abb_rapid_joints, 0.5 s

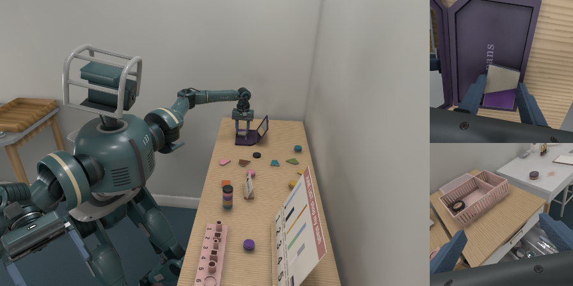R joints 3 64 49 141 -112 94 32, 376 -398 273, 88 -7 -46, -8 -100 0, 110. L joints 89 123 -92 70 -88 87 -118, 60 753 29, 0 0 -100, -90 -44 0, 46. Torso joints 255. Base. Camera 908 -534 831, -55 67 -50, 78 63 -1
T_ROB_R: MoveAbsJ [2.8,64.1,48.7,141.1,-112.0,93.8,31.9], vmax, fine, tool0;
T_ROB_R: g_MoveTo 110.0;
T_ROB_L: MoveAbsJ [88.9,123.2,-92.3,69.7,-88.2,87.1,-117.6], vmax, fine, tool0;
T_ROB_L: g_MoveTo 45.5;
Set_torso [254.6];
Set_base [0.0,0.0,0.0];

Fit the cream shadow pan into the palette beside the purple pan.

T_ROB_L: MoveAbsJ [89.0,123.3,-92.8,69.5,-88.1,86.6,-117.9], vmax, fine, tool0;
T_ROB_L: g_MoveTo 41.7;
